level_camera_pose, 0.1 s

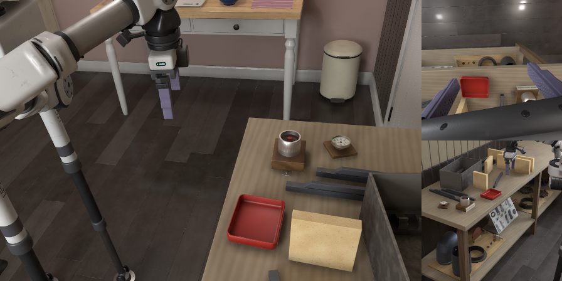R -113 420 729, 0 100 0, 5 0 100, 110. Base. Camera 1489, -4 59 80, 100 7 0
R472605432500600500505500600110 B500500500

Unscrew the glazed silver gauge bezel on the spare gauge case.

B549500500
